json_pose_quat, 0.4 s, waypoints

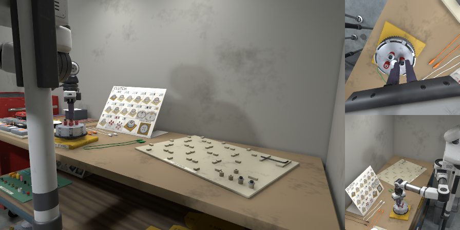R 554 278 126, 0 -1 -100, 71 71 0, 16. Base. Camera -174 -592 299, 90 42 -14, 43 -90 4
{"arm": {"position": [0.554, 0.278, 0.126], "rotation": [0.003, 0.383, 0.924, -0.002], "gripper": 0.016}, "base": [0.000, 0.000, 0.000]}

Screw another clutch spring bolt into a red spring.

{"arm": {"position": [0.554, 0.279, 0.125], "rotation": [0.006, -0.049, 0.999, -0.004]}}
